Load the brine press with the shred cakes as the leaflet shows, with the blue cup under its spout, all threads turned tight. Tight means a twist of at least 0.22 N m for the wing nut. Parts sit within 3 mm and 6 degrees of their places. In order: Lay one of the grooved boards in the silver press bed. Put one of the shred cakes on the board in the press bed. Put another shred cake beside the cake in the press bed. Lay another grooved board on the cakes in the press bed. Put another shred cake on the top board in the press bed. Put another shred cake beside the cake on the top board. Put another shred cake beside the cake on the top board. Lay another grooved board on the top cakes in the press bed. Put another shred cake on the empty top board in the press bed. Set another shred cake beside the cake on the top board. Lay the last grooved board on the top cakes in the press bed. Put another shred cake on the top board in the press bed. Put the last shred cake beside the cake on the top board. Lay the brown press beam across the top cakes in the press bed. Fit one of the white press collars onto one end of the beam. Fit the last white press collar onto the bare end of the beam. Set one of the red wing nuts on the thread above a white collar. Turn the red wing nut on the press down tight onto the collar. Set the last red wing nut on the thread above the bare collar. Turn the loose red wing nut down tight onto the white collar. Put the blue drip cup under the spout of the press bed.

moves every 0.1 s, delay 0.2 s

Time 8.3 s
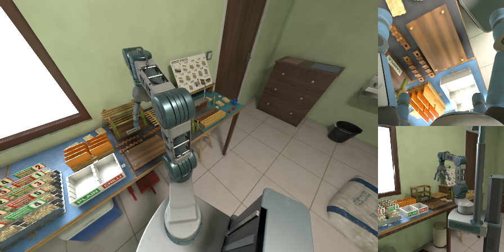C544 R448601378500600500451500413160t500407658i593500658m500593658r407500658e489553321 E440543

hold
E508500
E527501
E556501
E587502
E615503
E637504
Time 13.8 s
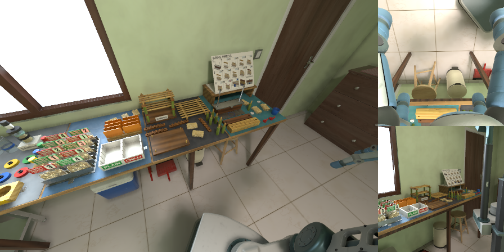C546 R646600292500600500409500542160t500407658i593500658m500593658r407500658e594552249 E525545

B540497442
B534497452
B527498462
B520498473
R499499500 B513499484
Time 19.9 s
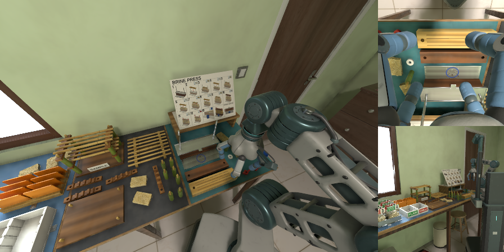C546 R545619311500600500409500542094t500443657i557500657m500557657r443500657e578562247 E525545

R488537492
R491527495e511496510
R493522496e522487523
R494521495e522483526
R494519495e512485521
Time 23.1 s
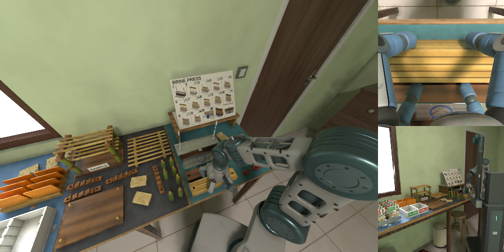C546 R532667316500600500409500542090t500445658i555500657m500555657r445500657e569552278 E525545

Rt500502500i496500500m500496500r504500500
Rt500509498i487500498m500487498r513500498
Rt500515497i479500496m500479496r521500496
Rt500517496i476500494m500476494r524500494
R500498500t500515497
R500489502
R498478505
R495464513
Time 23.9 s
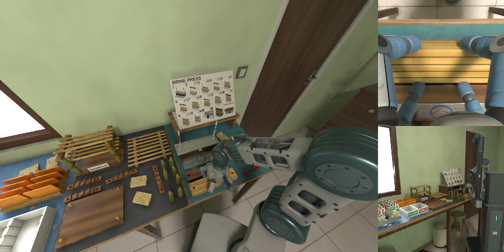C546 R532667315500600500409500542081t500450657i550500657m500550657r449500657e570552277 E525545

R492454521
R490449527
R490448529
R490448529
R489448530e491502514
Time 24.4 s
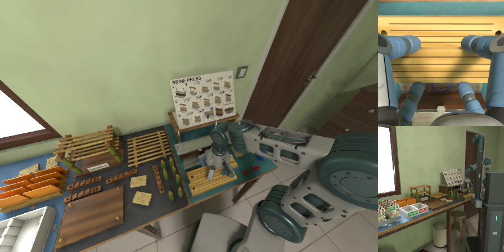C546 R529645325500600500409500542081t500450657i550500657m500550657r450500657e572552275 E525545

R488450532
R488453534500499500500
R484460541
R482469548
R481481552
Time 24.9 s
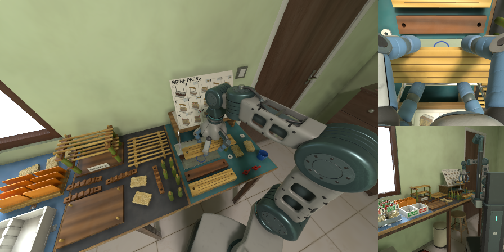C546 R522618342500600500409500541081t500450657i550500657m500550657r450500657e563553286 E525545

R480491550
R483497540
R490500527
R496501514
hold
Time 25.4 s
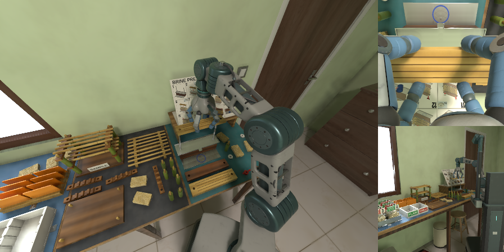C546 R513611367500600499409500541081t500450657i550500657m500550657r450500657e548560305 E525545

hold
hold
R501506502
R500512503
R500514503
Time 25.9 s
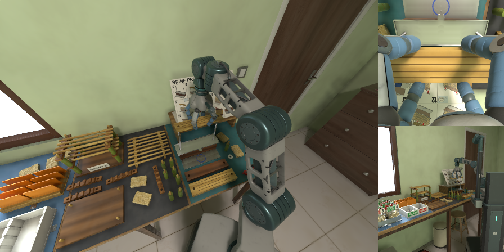C546 R513611368500600500409500541081t500450657i550500657m500550657r450500657e547561306 E525545

R500513502
R500510501
R500506500e499497498
Re499495497
hold
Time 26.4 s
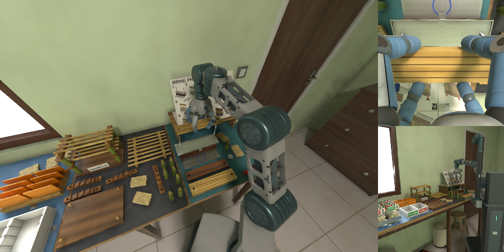C546 R513617369500600500409500541081t500450657i550500657m500550657r450500657e547561306 E525545

hold
hold
R501511500
R500525500
R500538500
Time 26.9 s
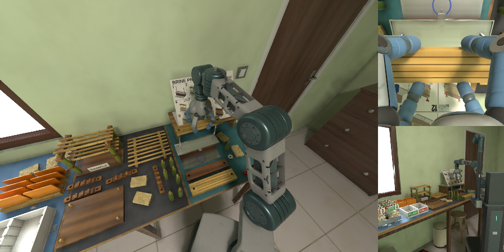C546 R513619369500600500409500541081t500450657i550500657m500550657r450500657e548561306 E525545

R500547500
R501552499
R501551499
R502546497t500511498i485500496m500477494r517500495
R502537496t500507499i492500499m500484496r516500496
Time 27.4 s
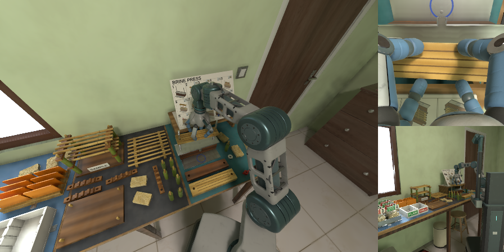C546 R512642370499600501409499541061t500462654i533500653m500542655r462500655e548563308 E525545

R503522496m500493499
R502509495
R502503495
hold
R500499499500500500500
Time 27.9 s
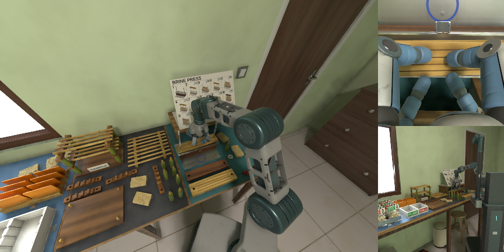C546 R512654370499600501408499540034t500470653i523500651m500523651r463500655e547565310 E525545

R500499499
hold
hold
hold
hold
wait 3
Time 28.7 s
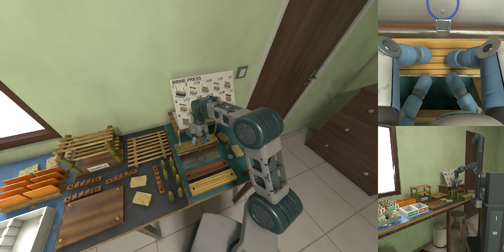C546 R512655371499600502408498540034t500470653i523500651m500523651r467500655e547565310 E525545

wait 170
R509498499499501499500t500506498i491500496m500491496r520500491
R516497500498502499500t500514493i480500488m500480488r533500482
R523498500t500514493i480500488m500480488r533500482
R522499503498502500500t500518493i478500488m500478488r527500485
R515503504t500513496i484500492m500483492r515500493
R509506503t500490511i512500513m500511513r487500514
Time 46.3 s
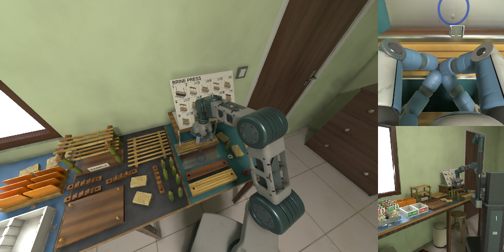C546 R519654372500600500409500541006t500486646i509500644m500511645r492500644e550565311 E525545

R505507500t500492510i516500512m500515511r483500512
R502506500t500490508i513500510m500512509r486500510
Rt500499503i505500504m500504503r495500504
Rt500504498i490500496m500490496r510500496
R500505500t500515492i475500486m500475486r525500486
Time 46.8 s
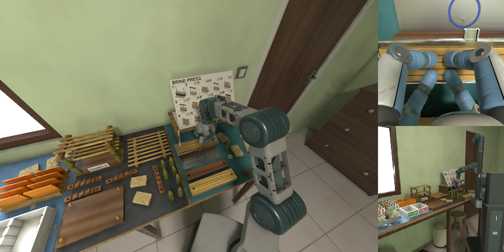C546 R522656372500600499409500542020t500481656i519500656m500520656r480500656e552566312 E525545

Rt500520488i469500479m500469480r531500480
R499501500t500512493i479500486m500479486r521500486
R500490499t500498499i495500495m500494495r505500495
R501478495t500476505i522500504m500521504r478500505
R503466483t500465506i542500506m500539506r461500507
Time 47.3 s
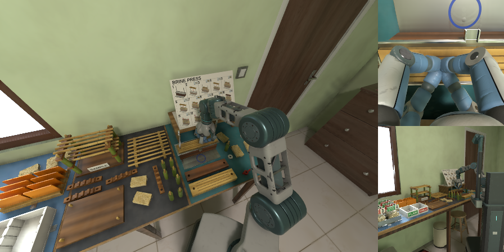C546 R522654372500600499409500542005t500487652i510500651m500511652r490500651e552565311 E525545

R505459469t500466505i541500506m500540506r459500506
R508458459t500478501
R510461454i513500500m500513500r486500500
R512463453i505500500
R513462453
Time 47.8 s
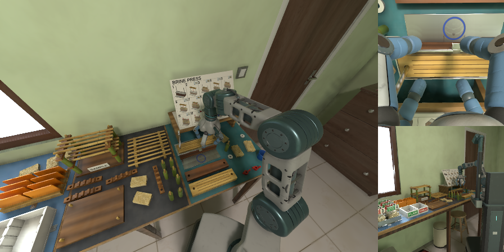C546 R526635356500600500409500542084t500448657i551500657m500551658r449500657e560556294 E525545

R515462455
R515465459
R512473469
R508482480
R505491490
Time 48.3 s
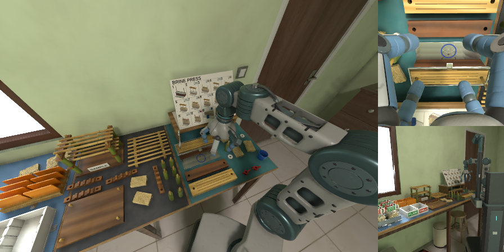C546 R533617334500600500409499542087t500447657i553500658m500553657r447500657e573552274 E525545

hold
hold
hold
hold
hold
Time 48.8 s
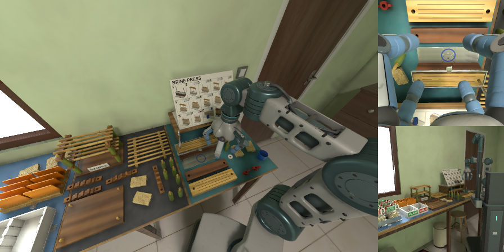C546 R534615331500600499409500542087t500447657i553500658m500553657r447500657e574552272 E525545

B497500495
B492500485
B487500473
B482501463
B477501454
B472501446
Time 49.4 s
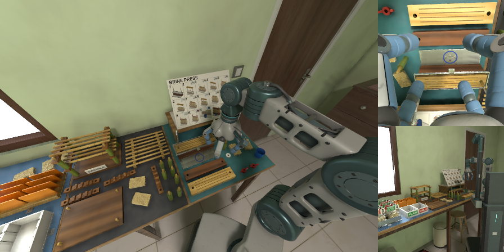C546 R534615331500600499409500542087t500447657i553500658m500553657r447500657e574552270 E525545

R501499499 B468502440
B465502432
B463503428
B461503425
B460503424
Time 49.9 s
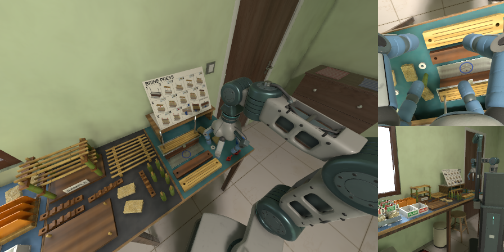C546 R534615331500600499409500542087t500447657i553500658m500553657r447500657e574552271 E525545

B460503424
B460503424
B461503426
B463503430
B466503435
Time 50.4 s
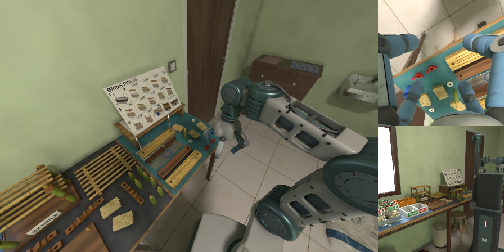C546 R534615331500600499409500542087t500447657i553500658m500553657r447500657e574552272 E525545

B469502442
B473502449
B477502457
B482501466
B487501477
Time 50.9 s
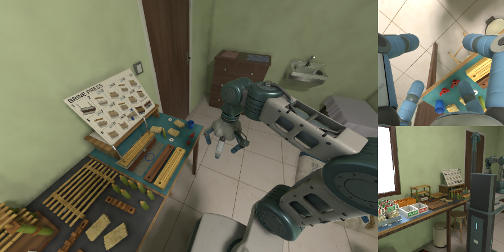C546 R534614331500600499409500542087t500447657i553500658m500553657r447500657e574552272 E525545

R499501501 B492501486
R499501501
R499500500 B496501501
B490501506
B482501512
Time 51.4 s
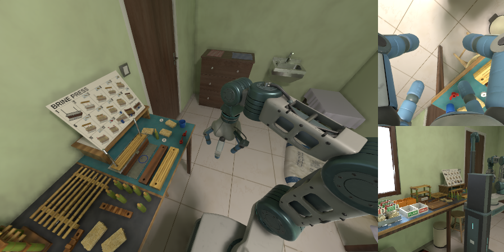C546 R534615331500600499409500542087t500447657i553500658m500553657r447500657e574552271 E525545

B476500520
B470500527
R499500500 B464499531
B458499534
B452498538
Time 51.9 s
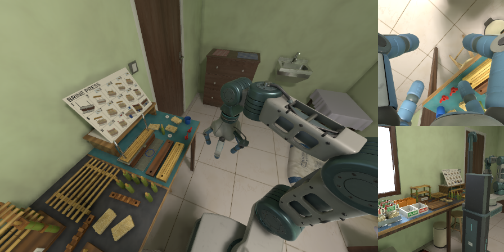C546 R534615331500600499409500542087t500447657i553500658m500553657r447500657e572552270 E525545

B447498541
B443497544
B440497546
B436496547
B433496548
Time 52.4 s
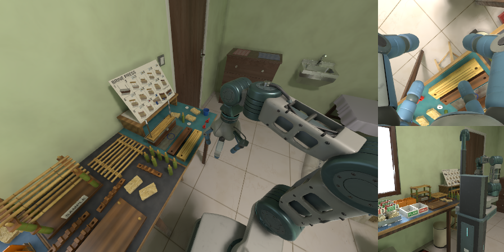C546 R534615331500600499409500542087t500447657i553500658m500553657r447500657e572552269 E525545

B431496548
B430496548
R500500500 B429496548
B429496548
B429496547
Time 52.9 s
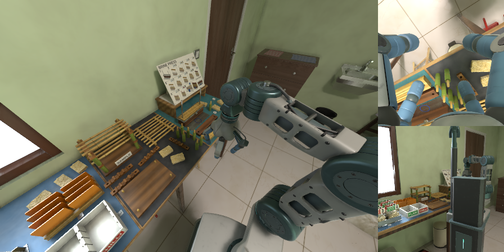C546 R534615331500600499409500542087t500447657i553500658m500553657r447500657e574552272 E525545

B430496546
B432496544
B435497542
B438497540
B442497538
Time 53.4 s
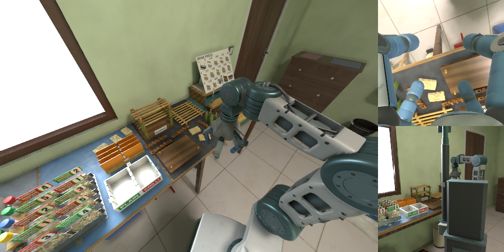C546 R534615331500600499409500542087t500447657i553500658m500553657r447500657e572552269 E525545

B446497536
B450498532
B455498528
R501500500 B460498526
B466498522
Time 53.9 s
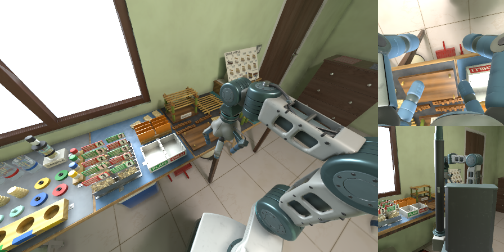C546 R534615331500600499409500542087t500447657i553500658m500553657r447500657e572552270 E525545

B473499517
R502500501 B479499511
B485499507
B492499504
B500499504
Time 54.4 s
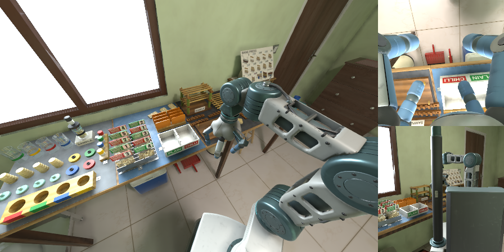C546 R534615331500600499409500542087t500447657i553500658m500553657r447500657e574552271 E525545

B508499510
B516500522
B523500537
R499500501 B531501548
B539502557
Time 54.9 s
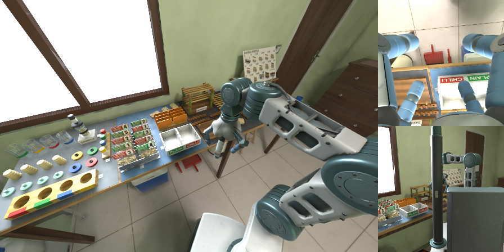C546 R534615331500600499409500542087t500447657i553500658m500553657r447500657e574552272 E525545

R499501501500499500500 B545503565
B550504571
B555504575
B559505578
B561506581
